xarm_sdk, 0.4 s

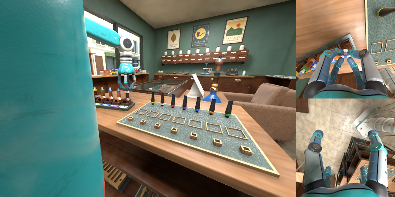R 341 -299 1128, 0 0 -100, 0 100 0, 126, tips 0 -73 123, 72 0 123, 0 72 123, -72 0 123. L 310 597 966, -1 0 -100, 88 -47 -1, 18, tips 0 16 123, 15 0 123, 0 -15 123, -15 0 123. Base. Head 58 16. Camera 126 80 1065, 50 82 -28, 85 -53 0
right.set_servo_cartesian([341.1, -298.8, 1128.0, 179.7, -0.2, -179.9])
right.set_gripper_position(850)
right.move_thumb(0.0, -72.6, 123.2)
right.move_index(72.4, 0.0, 123.3)
right.move_middle(0.0, 72.4, 123.3)
right.move_ring(-72.4, 0.0, 123.3)
left.set_servo_cartesian([310.4, 597.4, 966.0, -179.3, 0.1, 62.1])
left.set_gripper_position(118)
left.move_thumb(0.0, 15.9, 123.5)
left.move_index(15.2, 0.0, 123.3)
left.move_middle(0.0, -15.0, 123.1)
left.move_ring(-15.4, 0.0, 122.9)
base.move(0.0, 0.0, 0.0)
head.move(58.3, 16.5)

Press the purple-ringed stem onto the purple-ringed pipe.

right.set_servo_cartesian([340.9, -298.9, 1128.0, 179.7, -0.2, -179.9])
left.set_servo_cartesian([337.6, 569.0, 998.4, -179.3, 0.0, 60.7])
left.set_gripper_position(190)
left.move_thumb(0.0, 20.4, 123.5)
left.move_index(21.2, 0.0, 123.3)
left.move_middle(0.0, -21.0, 123.1)
left.move_ring(-21.4, 0.0, 122.9)
base.move(0.0, 0.1, 0.0)
